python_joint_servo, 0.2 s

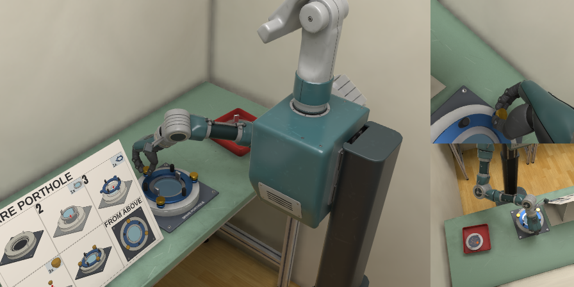R joints 34 23 -49 102 14 -80 47, 557 -24 64, 1 1 -100, 100 6 1, 15, tips 20 33 123, 24 59 124, 7 68 127, -10 42 56, -22 42 51. Torso joints 792. Base. Camera -365 870 1112, 48 -64 -60, -78 -62 3
arm.servo_j([0.594, 0.407, -0.856, 1.782, 0.246, -1.397, 0.825])
arm.gripper.move(0.015)
arm.move_thumb(0.020, 0.033, 0.123)
arm.move_index(0.024, 0.059, 0.124)
arm.move_middle(0.007, 0.068, 0.127)
arm.move_ring(-0.010, 0.042, 0.056)
arm.move_little(-0.022, 0.042, 0.051)
torso.move(0.792)
base.move(0.000, 0.000, 0.000)

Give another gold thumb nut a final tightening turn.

arm.servo_j([0.594, 0.412, -0.857, 1.777, 0.247, -1.402, 0.820])
arm.gripper.move(0.019)
arm.move_thumb(0.019, 0.031, 0.123)
arm.move_index(0.024, 0.061, 0.124)
arm.move_middle(0.008, 0.069, 0.127)
arm.move_ring(-0.011, 0.042, 0.056)
arm.move_little(-0.021, 0.041, 0.052)
